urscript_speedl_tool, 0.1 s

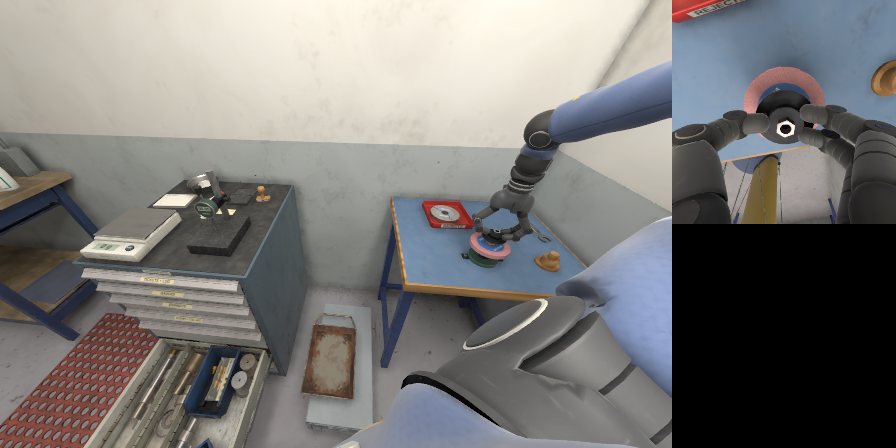R 543 515 580, 2 100 -2, 93 -3 -37, 33, tips 0 -28 158, 15 27 160, -15 28 160. Base. Head -32 38. Camera 629, 0 63 78, 100 0 0

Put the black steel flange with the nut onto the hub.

speedl(in_tool([-0.003, -0.002, 0.046, 0.00, 0.00, 0.00]), a=5)
rq_move(224)
set_thumb([0.000, 0.000, 0.000])
set_index([0.000, 0.000, 0.000])
set_middle([0.000, 0.000, 0.000])
set_base([0.000, 0.000, 0.00])
set_head([0.00, 0.00])
